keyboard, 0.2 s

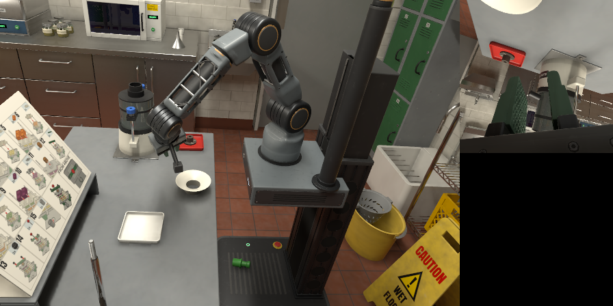R -137 565 881, -3 80 60, -82 32 -47, 26. Base. Camera 1555, 5 54 84, 100 -9 0

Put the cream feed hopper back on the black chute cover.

> d24 f27 s24 i8 q14 l12
